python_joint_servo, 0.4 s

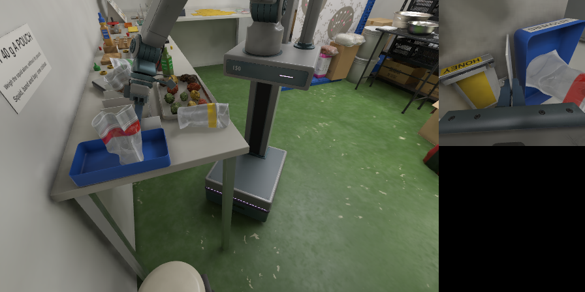R joints -1 59 -42 111 111 48 -67, 578 -242 870, 53 4 -84, 65 62 44, 2. Torso joints 596. Base. Camera 938 211 1236, -68 -31 -66, -42 91 0
arm.servo_j([-0.010, 1.022, -0.734, 1.930, 1.941, 0.837, -1.169])
arm.gripper.move(0.002)
torso.move(0.596)
base.move(0.000, 0.000, 0.000)

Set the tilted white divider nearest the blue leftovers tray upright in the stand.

arm.servo_j([0.011, 1.021, -0.720, 1.931, 1.960, 0.872, -1.184])
arm.gripper.move(0.000)
